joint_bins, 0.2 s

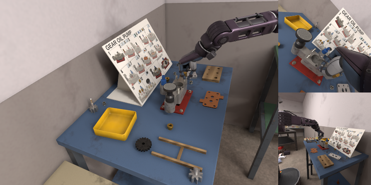R joints 87 72 -92 106 64 -56 42, 519 -316 124, -1 0 -100, 100 0 -1, 0, tips 13 30 104, 14 47 105, 6 37 57, -8 35 51, -18 33 47. Torso joints 682. Base. Camera 373 333 518, 41 -71 -57, -90 -44 -10

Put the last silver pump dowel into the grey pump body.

126 123 128 122 127 129 128 0 128 128 128 128 128 128 128 128 128 128 128 128 128 128 128 128 128 128 128
